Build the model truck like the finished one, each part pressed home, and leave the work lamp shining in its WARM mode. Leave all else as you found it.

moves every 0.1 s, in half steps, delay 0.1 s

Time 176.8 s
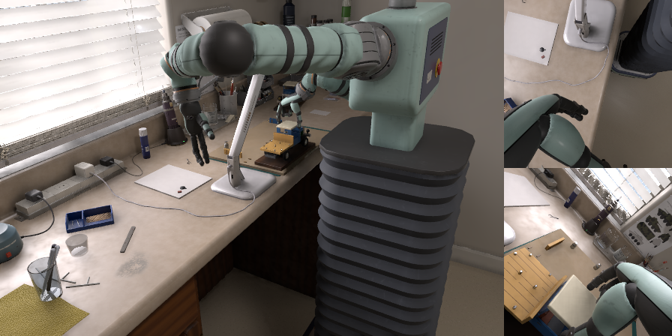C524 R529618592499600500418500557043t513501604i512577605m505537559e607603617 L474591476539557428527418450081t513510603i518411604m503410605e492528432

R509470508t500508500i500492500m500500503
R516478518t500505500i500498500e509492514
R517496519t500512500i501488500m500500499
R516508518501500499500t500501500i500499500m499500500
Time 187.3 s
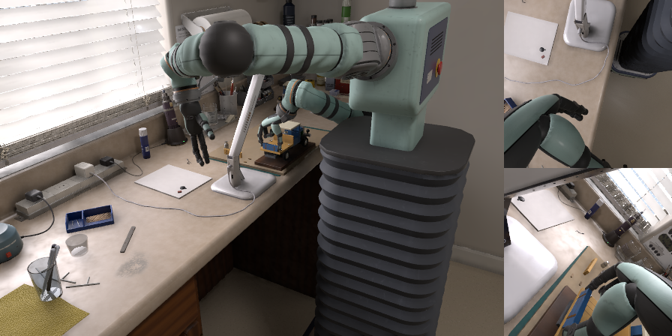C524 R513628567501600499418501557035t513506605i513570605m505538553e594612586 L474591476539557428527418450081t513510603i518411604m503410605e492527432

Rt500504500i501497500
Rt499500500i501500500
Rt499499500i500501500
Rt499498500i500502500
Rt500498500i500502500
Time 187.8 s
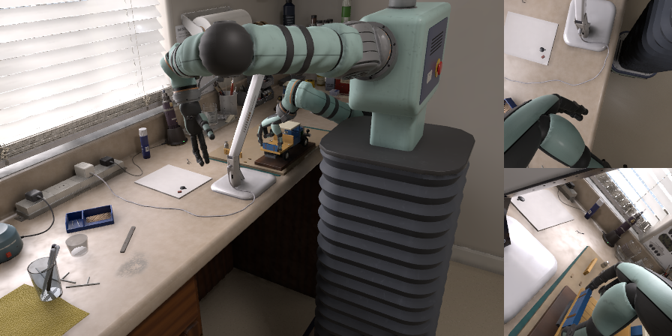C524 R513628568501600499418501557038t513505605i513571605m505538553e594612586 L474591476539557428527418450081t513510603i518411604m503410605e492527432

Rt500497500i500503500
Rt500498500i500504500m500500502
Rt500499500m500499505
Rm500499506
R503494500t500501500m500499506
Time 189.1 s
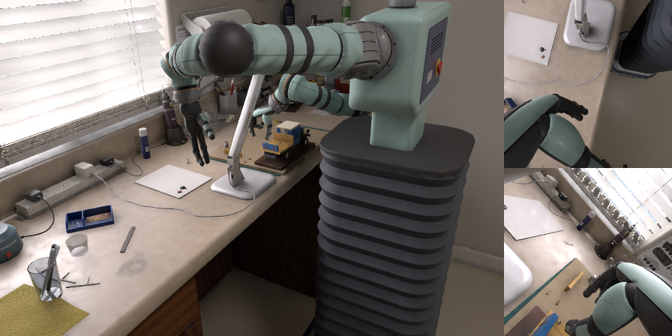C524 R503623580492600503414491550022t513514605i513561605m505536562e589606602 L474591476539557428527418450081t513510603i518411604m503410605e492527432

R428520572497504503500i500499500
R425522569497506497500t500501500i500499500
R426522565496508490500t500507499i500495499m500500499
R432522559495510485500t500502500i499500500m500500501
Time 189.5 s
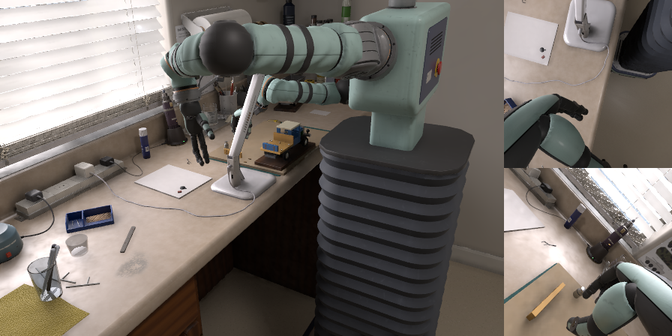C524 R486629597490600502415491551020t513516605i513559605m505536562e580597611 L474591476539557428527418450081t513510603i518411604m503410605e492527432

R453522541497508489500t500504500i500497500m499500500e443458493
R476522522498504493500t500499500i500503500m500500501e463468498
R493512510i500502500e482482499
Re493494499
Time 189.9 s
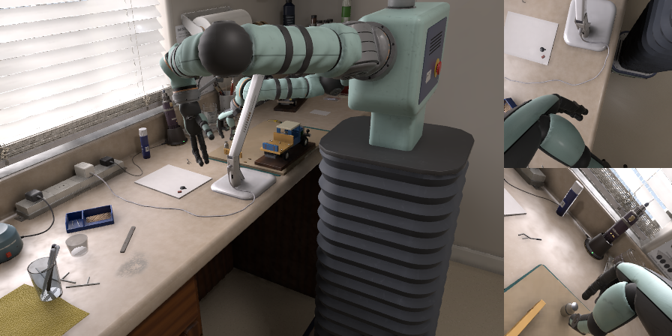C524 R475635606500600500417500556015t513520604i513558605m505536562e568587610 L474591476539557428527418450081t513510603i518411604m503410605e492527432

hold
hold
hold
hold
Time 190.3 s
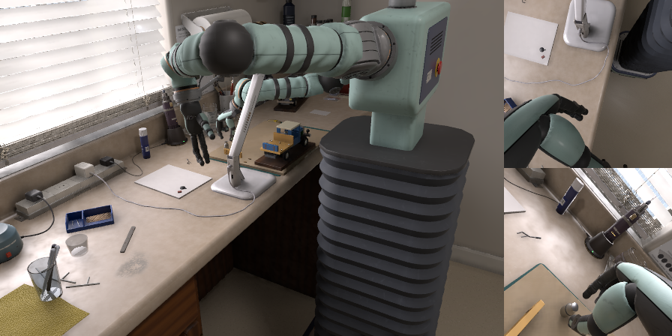C524 R475635606500600500417500556017t513519604i513559605m505536563e568587610 L475591476539557428527418450081t513510603i518411604m503410605e492527432

hold
R503498500
R503498500
hold
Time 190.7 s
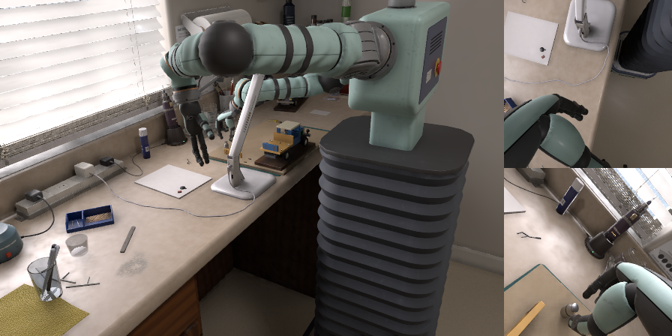C524 R475635606500600500417500556017t513519604i513559605m505536563e568587610 L474591476539557428527418450081t513510603i518411604m503410605e492527432

hold
R503506500
R503518500
R503522500500502500500
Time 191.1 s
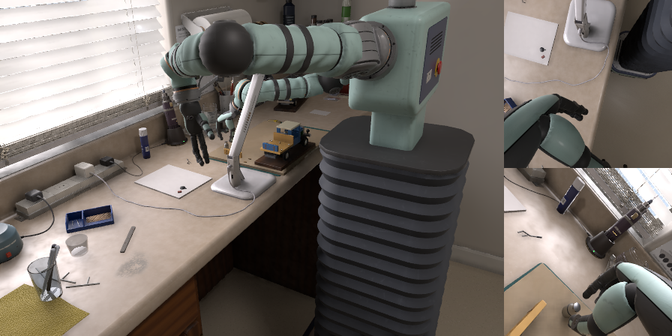C524 R475637606500600500417500556017t513519604i513559605m505536563e567587609 L474591476539557428527418450081t513510603i518411604m503410605e492527432

R503520500
R503514500
R503508500
hold
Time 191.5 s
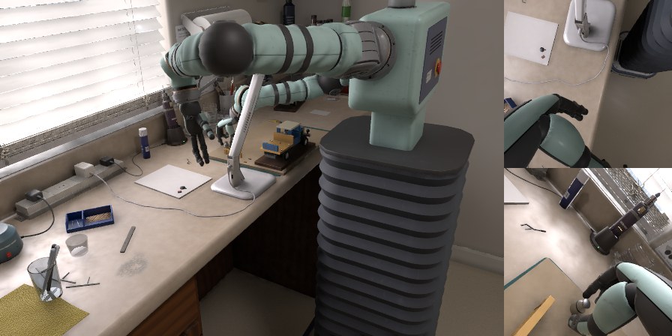C524 R475641606500600500418500557017t513519604i513559605m505536563e567588608 L474591476539557428527418450081t513510603i518411604m503410605e492527432

hold
R501498501t500503500i500498500
Rt500508500i500493500
R503496500t500504500i500495500
Rt500505499i500496499m500500499
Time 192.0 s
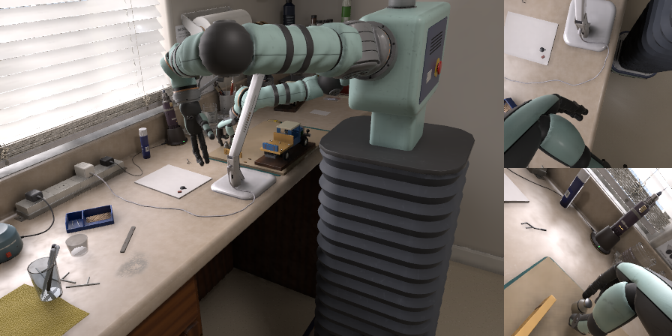C524 R474642606500600500418500557013t513522604i513557605m505536563e567588608 L474591476539557428527418450081t513510603i518411604m503410605e492527432

Rt500501500i500499500
Rt500503500i500497500
hold
Rt500503500i500496500m500500501
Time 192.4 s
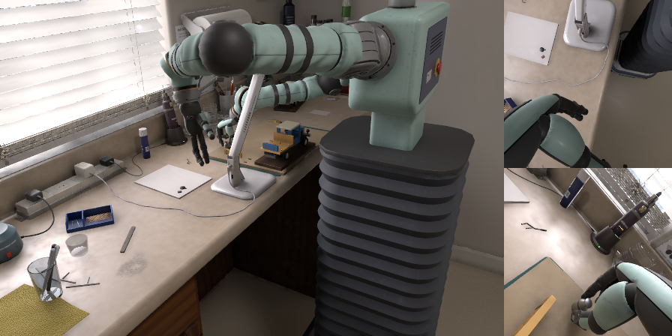C524 R475642606500600500418500557007t513526604i513553605m506536562e567588608 L474591476539557428527418450081t513510603i518411604m503410605e492527432

Rt500501500i500499500
Rt501505498i501495498m500500499
Rt501509497i502491497m500500497
Rt501510497
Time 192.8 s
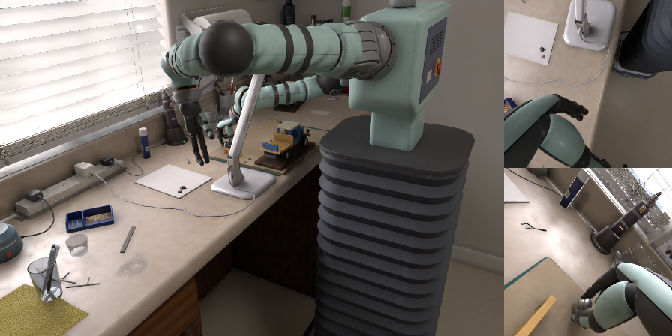C524 R475642606500600500418500557005t513527604i513552605m506536562e567588608 L474591476539557428527418450081t513510603i518411604m503410605e492527432

R504494501i501491497m500500497
R507484498m500500497
R514474494501500501500
R536472479503500506500m500500497
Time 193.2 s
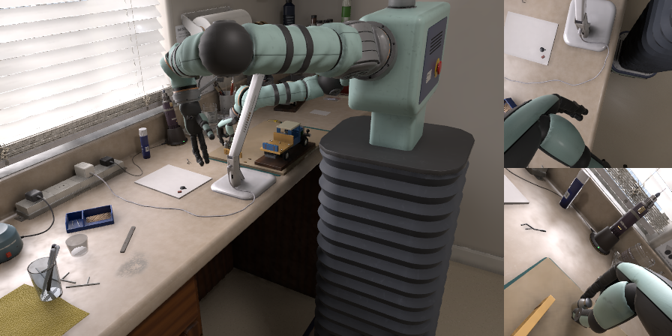C524 R475640606500600500418500557004t513528604i513551605m506537558e567588608 L474591476539557428527418450081t513510603i518411604m503410605e492527432

R559470462502500510500
R574464452503500511500e562544510
R581460445504500510500m500500498e559542502
R582458443503500506500e555540489
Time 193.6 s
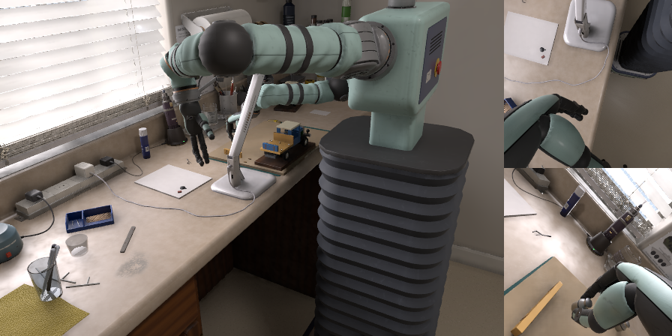C524 R485634599493600502418493557004t513528604i513551605m506537556e578596611 L474591476539557428527418450081t513510603i518411604m503410605e492527432

R581458445e549536478
R584460447m500501498e546536469
R587464450500500494500e544536459
R584472459497500489500e540534453
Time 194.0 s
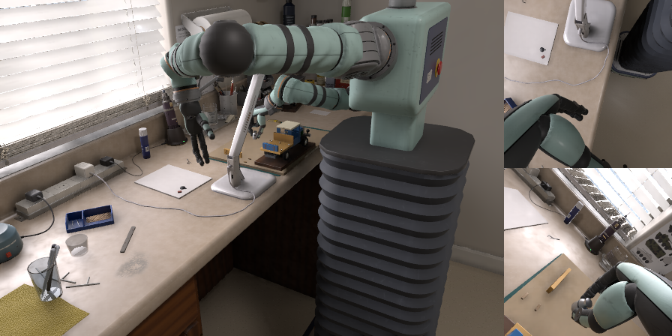C524 R503625587490599504418490557004t513528604i513551605m506537554e590604607 L474591476539557428527418450081t513510603i518411604m503410605e492527432

R579482470495500485500e537530453
R559498482496500487500
R535510492496500490500
R516510498
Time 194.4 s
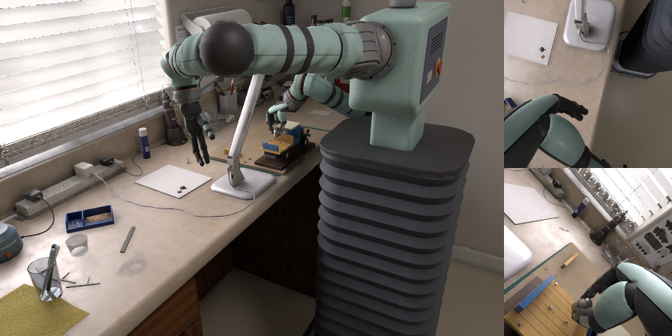C524 R519621580498600501418498557005t513528604i513551605m506538553e599610598 L474591476539557428527418450081t513510603i518411604m503410605e492527432

R506504500500500497500
hold
hold
R503496500
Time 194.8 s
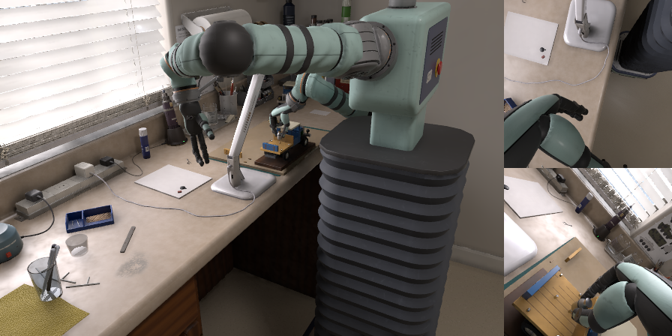C524 R521623579501600500418501557005t513528604i513551605m506538553e600611597 L474591476539557428527418450081t513510603i518411604m503410605e492527432

hold
hold
R504496501
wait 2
R503504503500500503500
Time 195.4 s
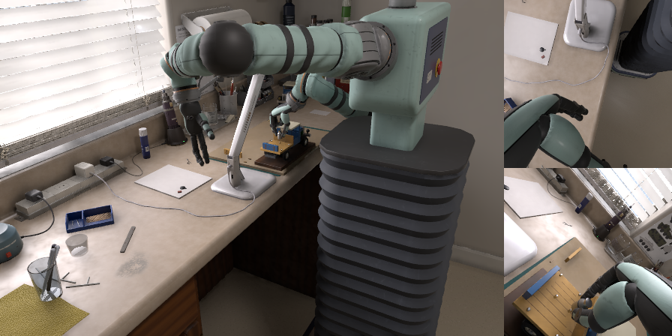C524 R521623579501600500418501557005t513528604i513551605m506538553e600611597 L474591476539557428527418450081t513510603i518411604m503410605e492527432

R503512503
R504512501
R504508501
R503506500
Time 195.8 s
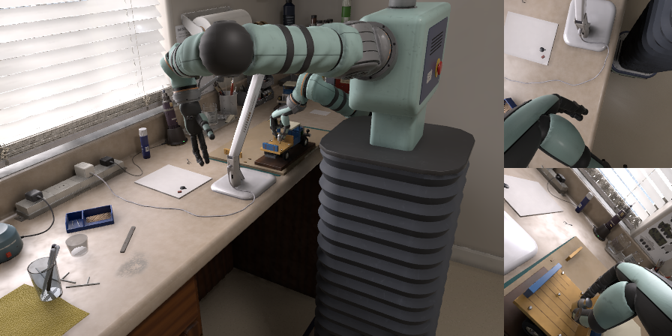C524 R521625580500600500418500557005t513528604i513551605m506538553e601611599 L474591476539557428527418450081t513510603i518411604m503410605e492527432

R503508500
R501508501
R501506501
hold
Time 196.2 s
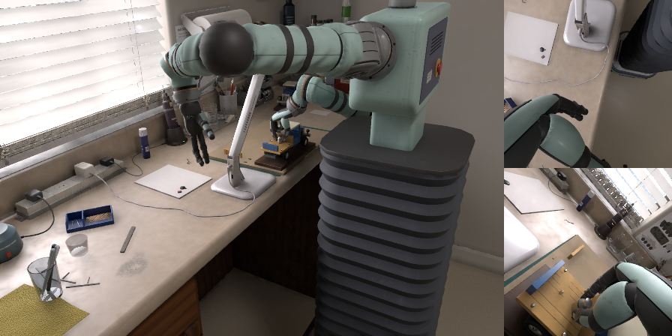C524 R521627580500600500418500557005t513528604i513551605m506538553e602611600 L474591476539557428527418450081t513510603i518411604m503410605e492527432

hold
Rt500507498i501494498
Rt500502499i500498499
Rt500499500i500501500
Rt500499500i500501500
Rt500498500i500502500
hold
R503496500
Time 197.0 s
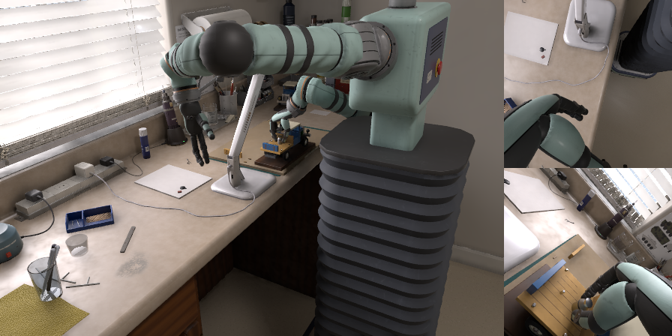C524 R521628580500600500418500557008t513525604i513553605m506538553e602611600 L474591476539557428527418450081t513510603i518411604m503410605e492527432

R506478500501498501500t500498500m500499502
R503458500501498504500t500496500i500504500m500499506e490500493
R489450506504500507500t500495501i500505501m500499507e479496499
R473452516509500511500m500499506
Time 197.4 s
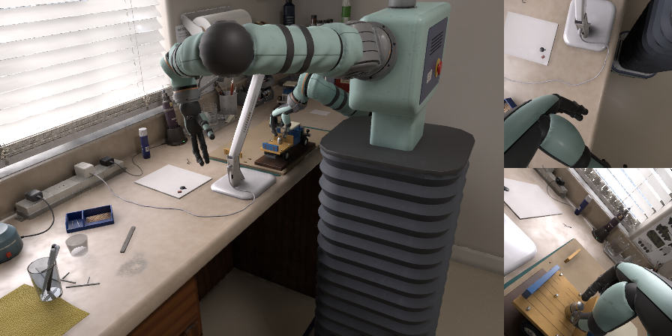C524 R521622580498600501417498556012t513522604i513556605m506536556e601611599 L474591476539557428527418450081t513510603i518411604m503410605e492527432

R455476535510506515500m499500504
R439506555510514518500t500499500
R434524569509520514500e468472542
R435530579506524508500m500501501e464470535
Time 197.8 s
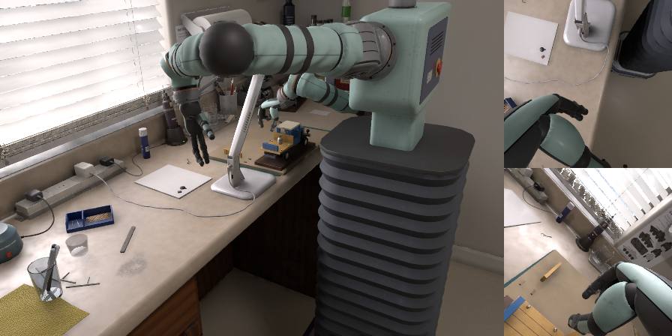C524 R509620589488599509422485561016t513520605i513559606m505536561e595607604 L474591476539557428527418450081t513510603i518411604m503410605e492527432

R440532586503522503500e464470532
R445532592499516499500e465468533
R452530596493510496500e470462540
R458526601489502492500
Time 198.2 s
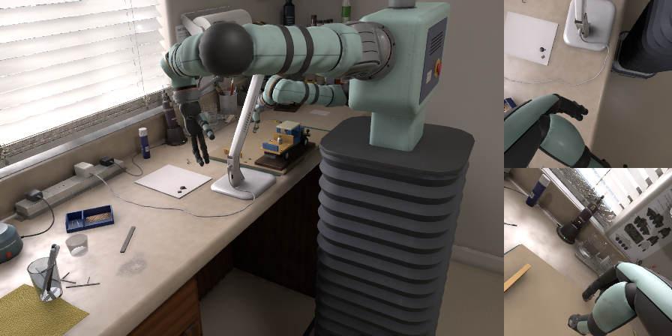C524 R495628608490599511432484571016t513519605i513559606m505537562e587601611 L474591476539557428527418450081t513510603i518411604m503410605e492528432

R465522603487490488500
R472518595487482488500
R486516570490484490500
R495514540493488496500
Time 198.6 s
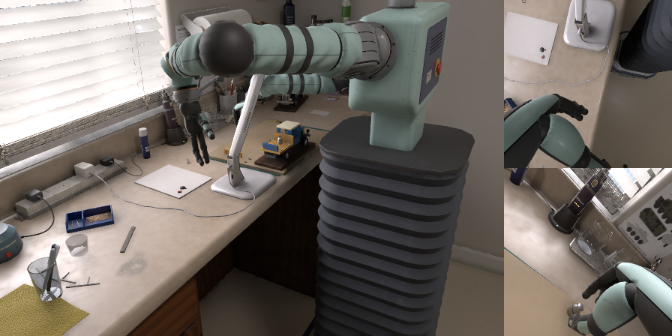C524 R488633628499600502426498567016t513519605i513559606m505537562e581590621 L474591476539557428527418450081t513510603i518411604m503410605e492527432

R500508517
R503500506500498500500
hold
hold
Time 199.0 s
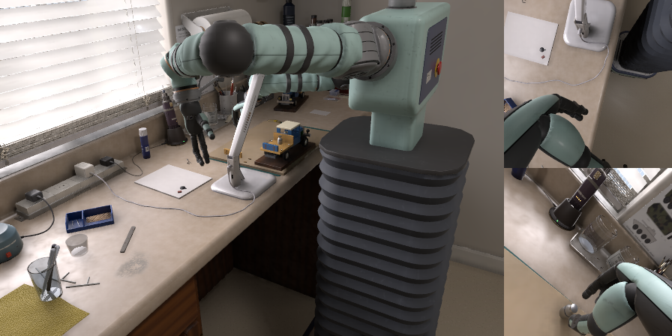C524 R488635632500600500423500564016t513519605i513559606m505537562e580588623 L474591476539557428527418450081t513510603i518411604m503410605e492527432

hold
R503498500
hold
R503500497
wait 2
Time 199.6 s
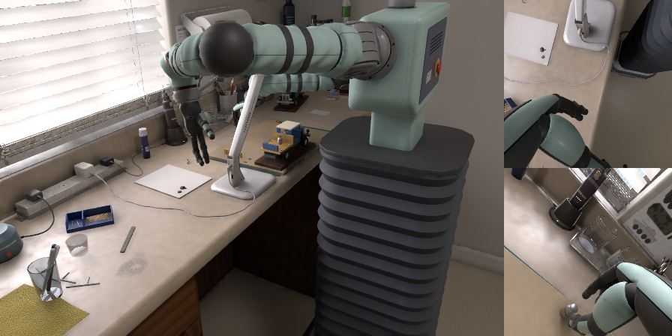C524 R487635632500600500423500564016t513519605i513559606m505537562e580588623 L474591476539557428527418450081t513510603i518411604m503410605e492527432

hold
R503508500
R503518500
R503522500500498500500
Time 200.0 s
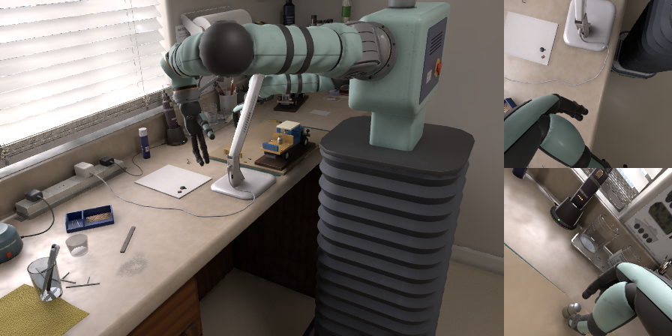C524 R487637631500600500423500564016t513519605i513559606m505537562e580588623 L474591476539557428527418450081t513510603i518411604m503410605e492527432

R503520500
R503514500
R503508500
hold
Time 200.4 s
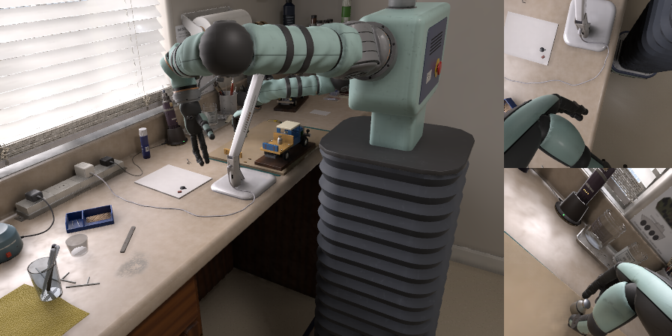C524 R487641631500600500422500563016t513519605i513559606m505537562e580589621 L474591476539557428527418450081t513510603i518411604m503410605e492527432

hold
R504498501t500503500i500496500
Rt500505500i500494500
Rt500505500i500494500
Rt500505500i500494500
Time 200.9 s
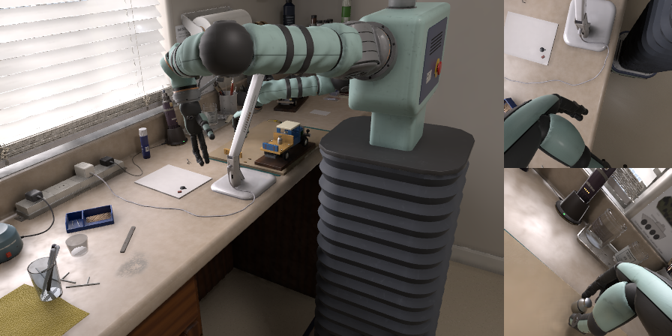C524 R488642631500600500422500563013t513522605i513556606m505537562e580589621 L474591476539557428527418450081t513510603i518411604m503410605e492527432

Rt500504500i500495500
Rt500505500
Rt500502499i500496499
Rt500506498i501492497m500500499
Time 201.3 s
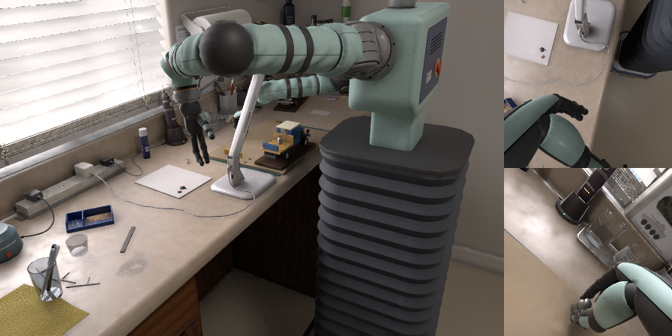C524 R488642631500600500422500563007t513526605i513552606m505537562e580589621 L474591476539557428527418450081t513510603i518411604m503410605e492527432

R503496500t501510496i502488495m500500497
R504486496501498501500t501511497i502489496
R510474487501494504500t501512497m500500497
R523472461503488506500m500500497
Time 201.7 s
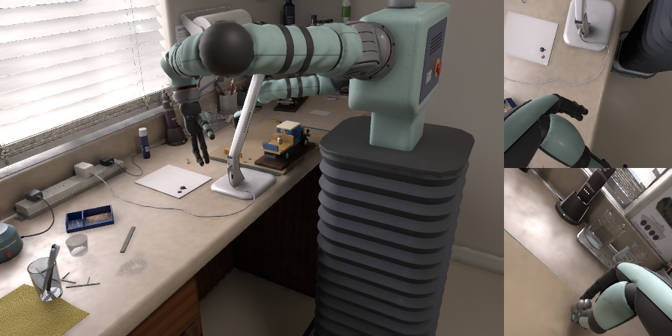C524 R488641631500600501422499562005t513526604i513549605m505537560e581589622 L474591476539557428527418450081t513510603i518411604m503410605e492527432

R537474433504482507500e541518509
R542472416504478510500e544520506
R542468404504478510500m500500498e538522495
R540464403504480507500e528522488
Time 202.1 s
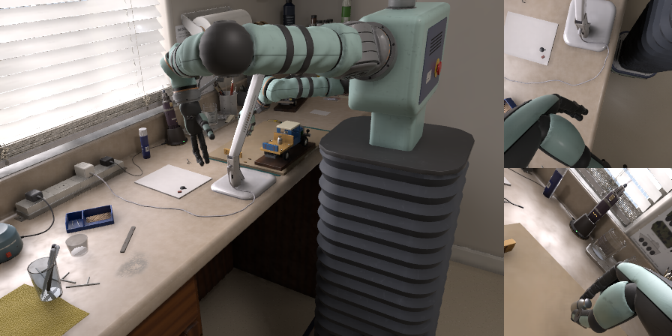C524 R495634615492600504414492550005t513526604i513550605m505537557e591594623 L474591476539557428527418450081t513510603i518411604m503410605e492527432

R538464403503482506500e518520484
R538462403501482504500m500500498
R539460404500480500500
R545460407497476494500
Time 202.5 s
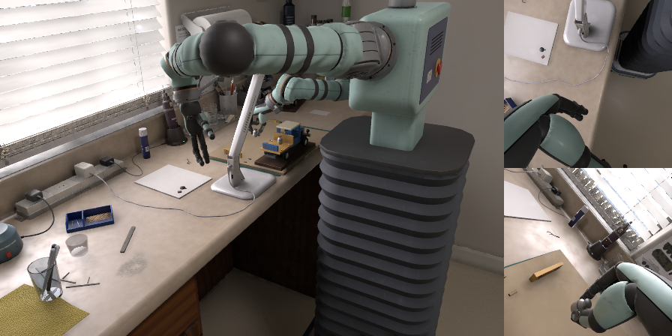C524 R502627597488599505409487539005t513526604i513550605m505537555e594598620 L474591476539557428527418450081t513510603i518411604m503410605e492527432

R548462413498472490500m500501498
R551472427497468486500e493502496
R553488445495468485500e499496507
R538510470497476486500
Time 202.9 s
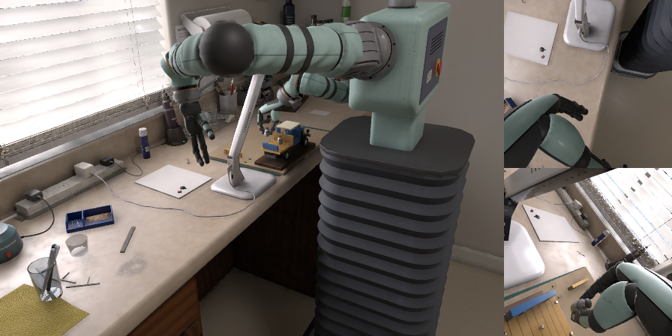C524 R512620578493600502402493520005t513526604i513550605m505538553e594600616 L474591476539557428527418450081t513510603i518411604m503410605e492527432

R520524488497486492500
R508518497498494496500
hold
hold
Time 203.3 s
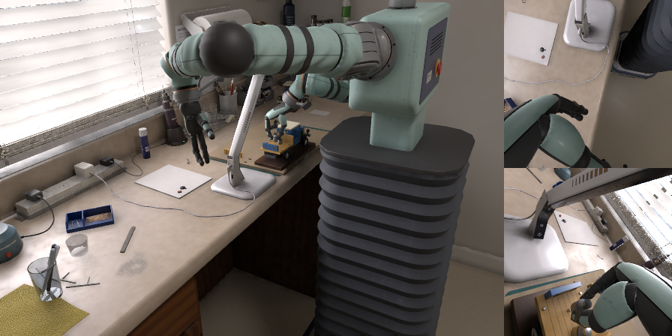C524 R517623574500600500400500508006t513526604i513550605m505538553e596600618 L474591476539557428527418450081t513510603i518411604m503410605e492528432

hold
R501502501499498499500
R500508500497498497500
R501510501
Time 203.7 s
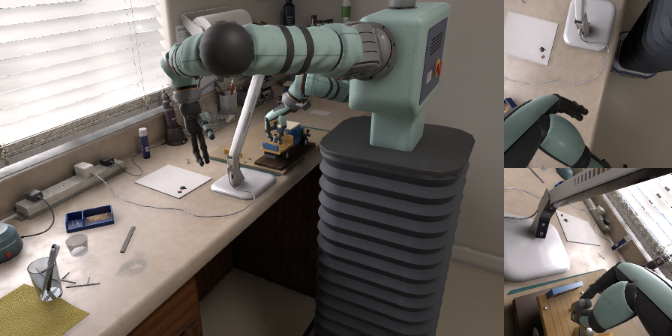C524 R517625573501600499400501507006t513526604i513550605m505538553e596600618 L474591476539557428527418450081t513510603i518411604m503410605e492528432

R501508501
R503508500
R503508500
R503506500
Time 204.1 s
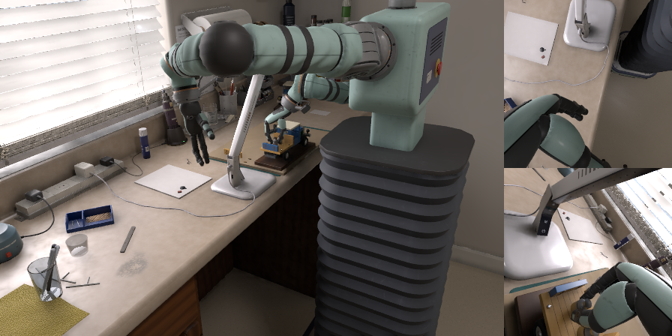C524 R517627573502600499400502507006t513526604i513550605m505538553e596600618 L474591476539557428527418450081t513510603i518411604m503410605e492528432

R503506500
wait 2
Rt501508498i501492498
Rt500503499i500497499
Rt500499500i500501500
Rt500499500i500501500
Rt500498500i500502500
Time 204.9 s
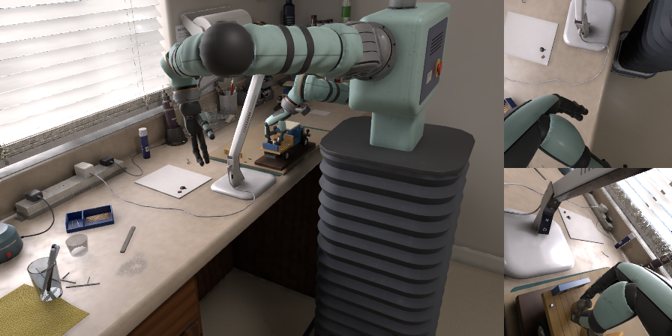C524 R517628573501600499400502507008t513525605i513551606m505538553e597601618 L474591476539557428527418450081t513510603i518411604m503410605e492528432

Rt500498500i500502500
Rt500496500i500504500
Rt500498500m500500502
Rm500499505
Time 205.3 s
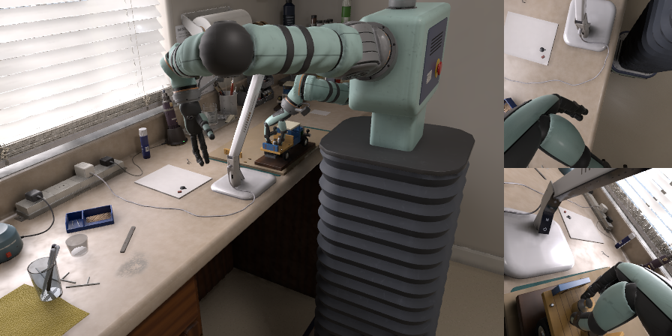C524 R517628573502600499400502507013t512522605i513555606m505538553e597601618 L474591476539557428527418450081t513510603i518411604m503410605e492528432

Rm500499504
R504494501m500499505
R504478501m500500503
R501462501499496501500m500501503
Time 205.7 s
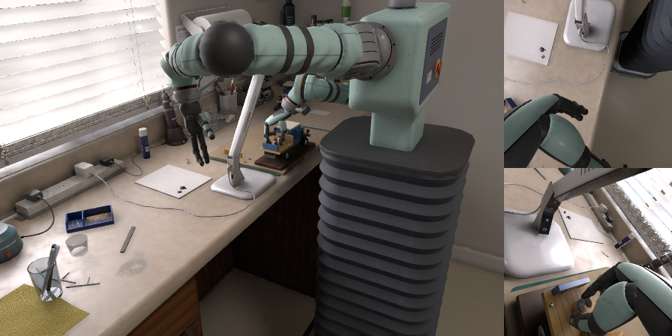C524 R517627573502600499400502507013t512522605i513556606m505537558e597601618 L474591476539557428527418450081t513510603i518411604m503410605e492528432

R497454503499486504500m500500502
R492458509499472507500m500500502
R476486516497456511500
R461518523499444513500m500500501
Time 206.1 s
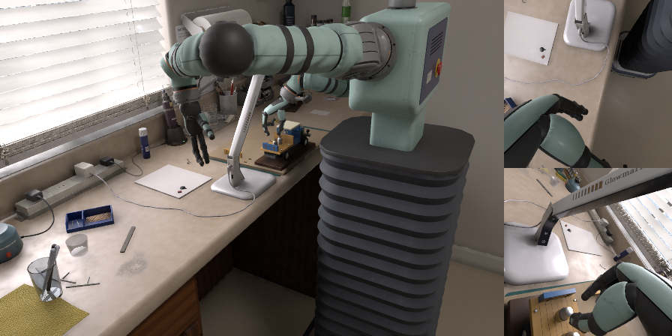C524 R515619574498600498400498490013t512522605i513556606m505537561e595597622 L474591476539557428527418450081t513510603i518411604m503410605e492528432

R444540532502438513500m500500501
R430552535506438511500
R417550540513442510500
R413542541517448508500
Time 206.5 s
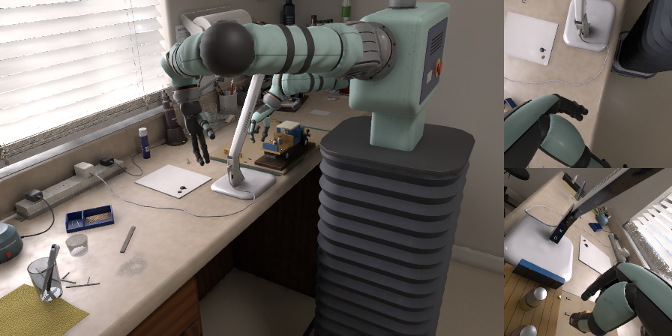C524 R501629581491600499416492447013t512522605i513556606m505537562e590588629 L475591477539557428527418450081t513510603i518411604m503410605e492528432

R415528540519454507500
R422518536520460505500
R447516524516472504500
R473514513510484501500
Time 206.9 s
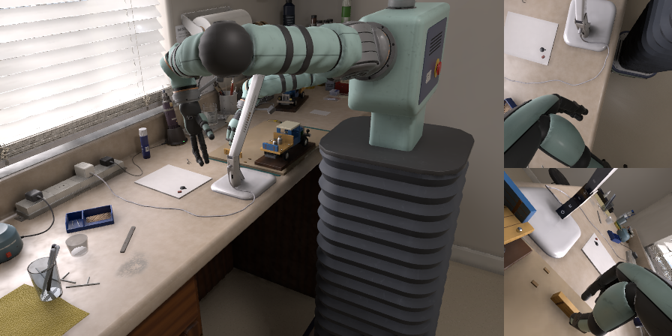C524 R482635590486599508438498422013t512522605i513556606m505537562e573580624 L474591476539557428527418450081t513510603i518411604m503410605e492527432

R492508506
hold
R503498500501500501500
hold
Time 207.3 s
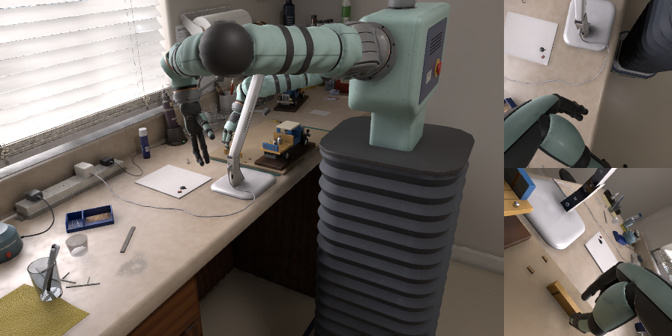C524 R480637591485598511442500419013t512522605i513556606m505537562e568580620 L475591476539557428527418450081t513510603i518411604m503410605e492527432

R503500500
R501510501501500501500
R501522501500502503500
R503518500
